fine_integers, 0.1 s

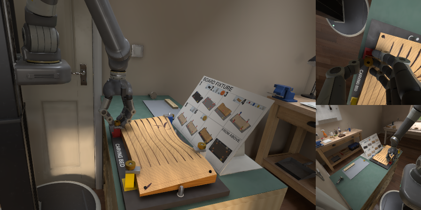R 304 -299 87, 0 0 -100, 100 3 0, 22, tips 0 -24 175, 30 18 176, 0 22 178, -30 15 176. Base. Camera 71 -995 407, 49 81 -32, 87 -49 9
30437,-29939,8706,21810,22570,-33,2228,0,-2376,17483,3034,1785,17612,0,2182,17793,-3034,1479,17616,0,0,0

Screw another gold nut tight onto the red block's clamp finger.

30502,-29875,8696,26482,16859,-42,740,0,-1473,17282,3034,1687,17613,0,1397,17578,-3034,1533,17615,13,-7,1
